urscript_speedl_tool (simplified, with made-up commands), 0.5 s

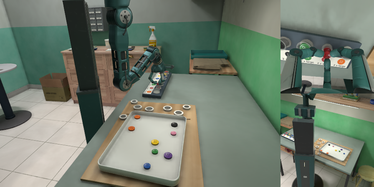R 107 450 1158, 0 100 0, -60 0 -80, 19, tips 0 -18 136, 15 9 137, -15 9 136. Base. Camera 509, -2 41 91, 100 4 0

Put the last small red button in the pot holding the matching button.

speedl(in_tool([0.000, 0.000, 0.021, 0.00, 0.00, 0.00]), a=5)
rq_move(248)
set_thumb([0.000, 0.000, 0.000])
set_index([0.002, 0.000, 0.000])
set_middle([0.000, 0.000, 0.000])
set_base([0.000, 0.000, 0.000])
